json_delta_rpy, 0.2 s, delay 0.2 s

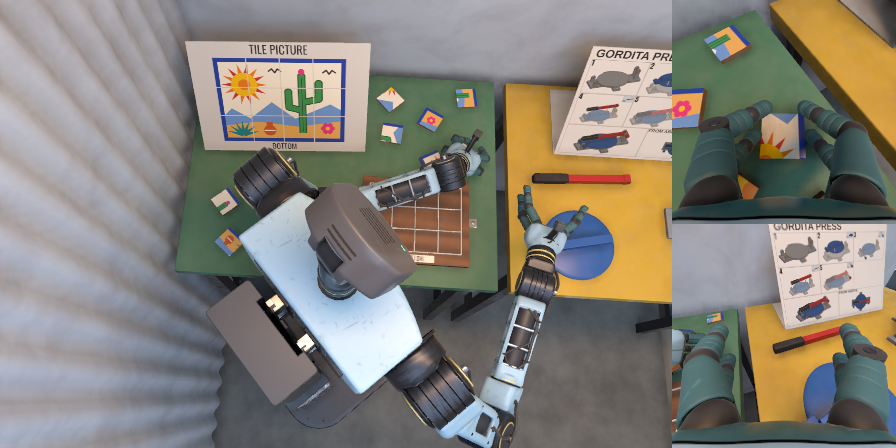R 581 -122 149, 84 48 -26, 50 -87 0, 112, tips 19 -66 131, 19 66 131, -19 66 131, -19 -66 131. L 585 116 27, 68 19 -71, 27 -96 0, 25, tips 19 22 130, 19 -20 129, -19 -34 131, -19 32 131. Base. Camera -63 -132 1368, 18 22 -96, 78 -62 0

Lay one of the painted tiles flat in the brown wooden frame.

{"right": {"position": {"x": -0.3, "y": 0.1, "z": 0.2}}, "left": {"position": {"x": -22.8, "y": -0.3, "z": 11.8}, "rotation": {"roll": 0.0, "pitch": 0.1, "yaw": -11.9}}}
